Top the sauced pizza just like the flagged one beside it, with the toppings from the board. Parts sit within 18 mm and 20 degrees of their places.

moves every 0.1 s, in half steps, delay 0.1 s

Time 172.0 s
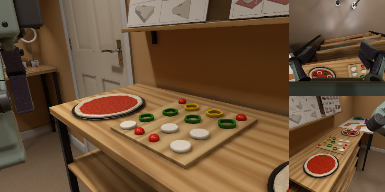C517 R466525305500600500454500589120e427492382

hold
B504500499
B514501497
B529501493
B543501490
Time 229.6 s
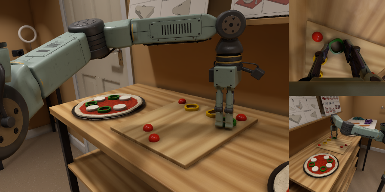C517 R553565402500600500446500416046e463506413

R500472500
R500484500
hold
hold
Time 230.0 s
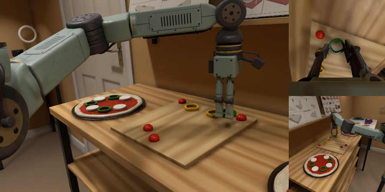C517 R553561402500600500446500416046e463505413

R482498518500506500500
R461492537500516500500
R436490558499524498500
R423490571499532498500
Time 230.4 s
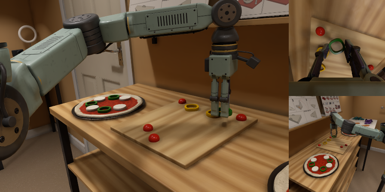C517 R548560407500600500440500420046e456505415

R413492580500534500500
R414494577501534502500
R411498580501536502500
R414500577500536500500
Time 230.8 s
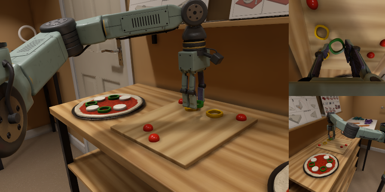C517 R532558421500600500425501434046e442506417

R413500580500534500500
R411500580501534502500
R412500578501536502500
R414500577501536502500
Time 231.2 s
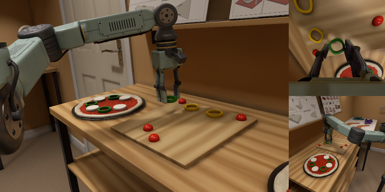C517 R515558437501600500411501454046e427509418

R413500580500534500500
R413500580500534500500
R413502580501536502500
R412506578501536502500
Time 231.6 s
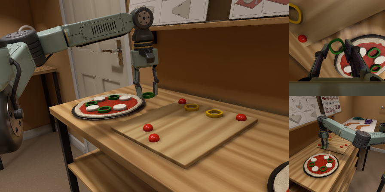C517 R497558453501600500403501478046e415512416

R421518571501532502500
R434532559500528500500
R461542537502520499500
R486544515
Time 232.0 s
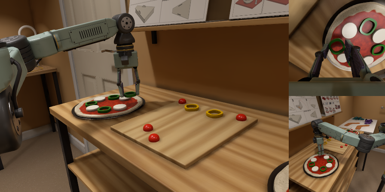C517 R479563469500600499400500503046e408516415

R501534502
R502524499
R501512498
R500506500500498500508
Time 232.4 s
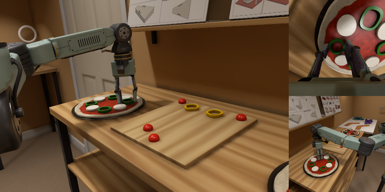C517 R479569470500600500400500505046e407519415

R500502500
R500502500500500500500
hold
hold
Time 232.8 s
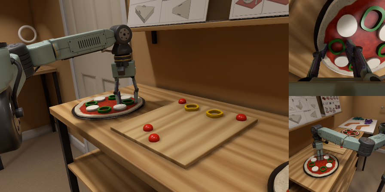C517 R479570470500600500400500504054e407519415

hold
R502488499
R502472493
R509452472
R515444445500500500486
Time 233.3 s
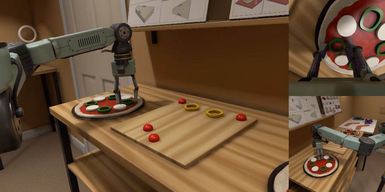C517 R479566469500600500400500504054e407516415

R524456418
R530474397
R534492388
R535498385498500501500
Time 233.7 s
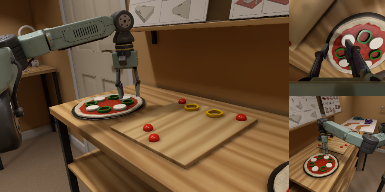C517 R484558451500600501400500504040e403512413

R534500384
R534500384
R533504386
R534508388
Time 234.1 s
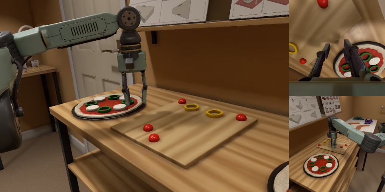C517 R491558428500600501400500504040e403510412

R530508397
R526508413
R518510442
R512508463
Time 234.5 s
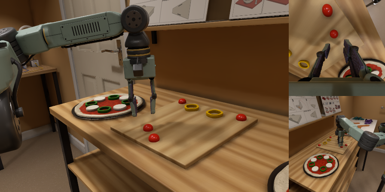C517 R496559410500600501400500504040e406509413

R506504484
hold
hold
R500500500
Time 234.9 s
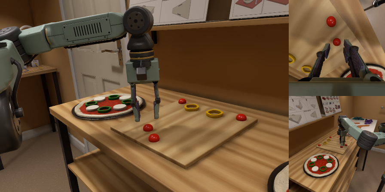C517 R498561405500600500400500504040e408509414

R500504500
R500516500
R500532500
R502536499
R501530502
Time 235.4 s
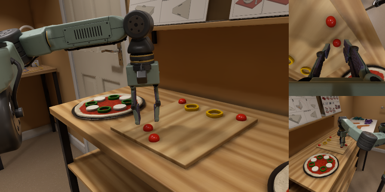C517 R498565405500600500400500504040e408511414

R500520500
R500514500500500500485
R500508500
hold
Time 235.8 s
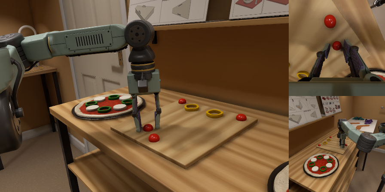C517 R498569405500600500400500504039e408513415

hold
hold
hold
hold
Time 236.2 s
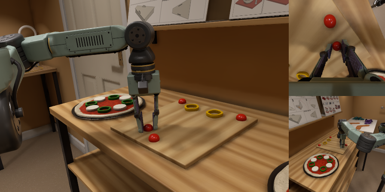C517 R498569405500600500400500504027e408513415

R500496500
R500490500
R500476500
R500466500
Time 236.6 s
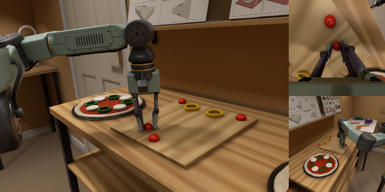C517 R498568405500600500400500504027e408513415

R500466500
R500474500
R501486502
R500494500
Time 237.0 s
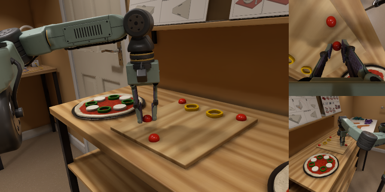C517 R498561405500600500400500504027e408509414

hold
hold
R489496520
R475492543500498500500
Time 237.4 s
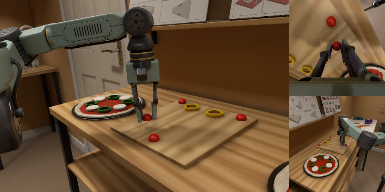C517 R498561406500600500400500504027e408509414

R458486569
R448486584500496500500
R442488594500496500500
R443494596
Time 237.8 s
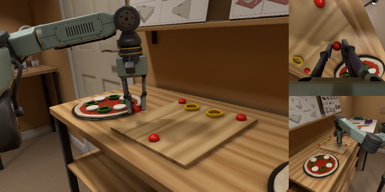C517 R487558423500600500400500502027e399511411

R441496599501496502500
R442500594
R441500597502496499500
R439500597502496499500e484488488
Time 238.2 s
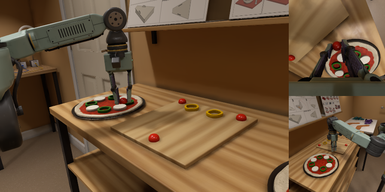C517 R475558443500600499400500500027e393514408

R441500597e490474488
R443500596502496501500e501480496
R443500596e507498504
R441500599502496499500e513502509
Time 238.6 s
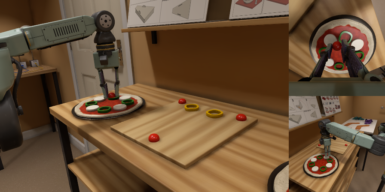C517 R463558462500600499400500497027e393511407

R441500599502496499500e520502513
R443504596502496501500
R450514586502496501500
R456526576
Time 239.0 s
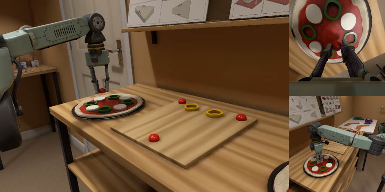C517 R451559481500600499400500494027e398512410

R474534547
R492536517
R502530501
R502518499
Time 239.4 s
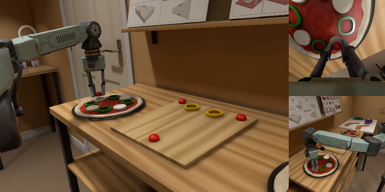C517 R448565487500600500400500494027e399516412

R502510499
R502506499500500500510
R502504499
hold
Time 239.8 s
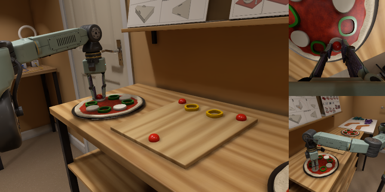C517 R448567487500600500400500494032e399516412

hold
hold
hold
R502488499
R504476493
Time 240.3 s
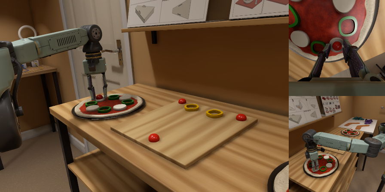C517 R448567487500600500400500494037e399516412

R514462471
R528458446500500500503
R542466423
R549482411
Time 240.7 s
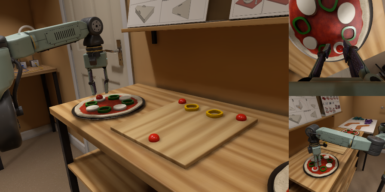C517 R453559477500600500400500494040e396512409

R555494403
R555498398
R555500398
R555500398
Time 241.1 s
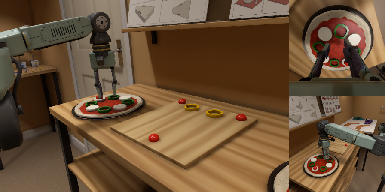C517 R464558457500600501400500494040e391510406

R555500398
R556500400
R557500398
R555502398
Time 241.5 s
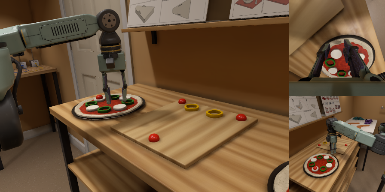C517 R474558440500600501400500494040e391508405

R555500398
R557500398
R556502400
R556504400
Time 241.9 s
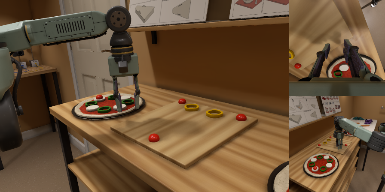C517 R485558419500600501400500494040e395506407

R556504400
R556506400
R547508413
R538508430
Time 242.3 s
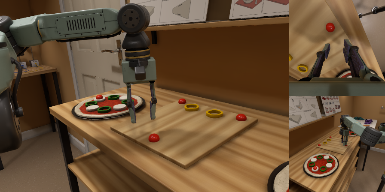C517 R496559399500600501400500494040e405502411

R527508450
R518506468
hold
R503500495
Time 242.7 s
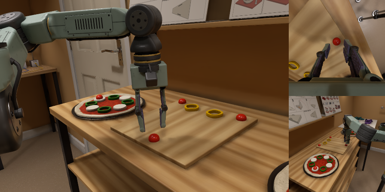C517 R501561389500600500400500494040e414500413

hold
hold
R501516502e500500500
R501532502
R500538500
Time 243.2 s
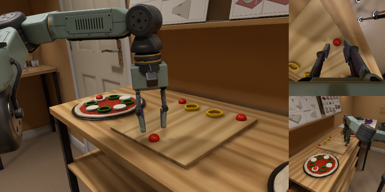C517 R501563389500600500400500494040e414501413

R499530498
R500520500
R501512502500500500485
R500506500
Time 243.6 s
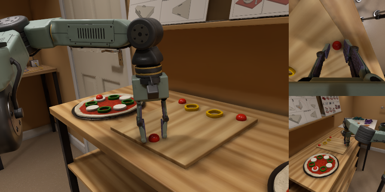C517 R501568389500600500400500494040e414502414

R500504500
hold
hold
hold
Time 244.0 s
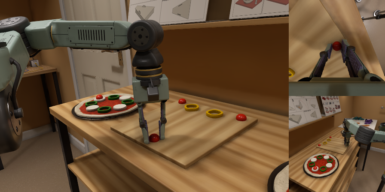C517 R501569389500600500400500494027e414503414

R500498500
R500490500
R500476500
R498466501
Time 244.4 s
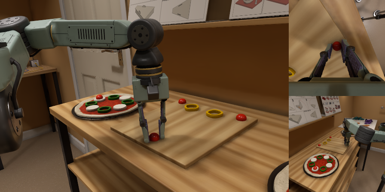C517 R501567389500600500400500494027e414502414

R498466501
R500474500
R502486499
hold
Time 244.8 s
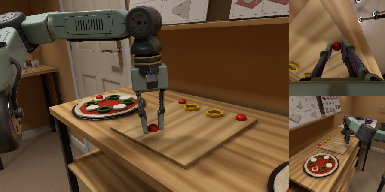C517 R501561389500600500400500494027e414500413

hold
R485494519
R467488543
R447484568
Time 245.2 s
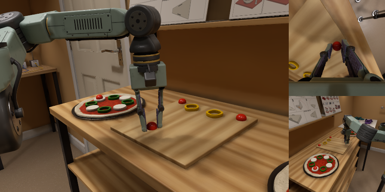C517 R500561392500600500400500494027e413500412

R435486584
R427490592
R427494592
R427496592
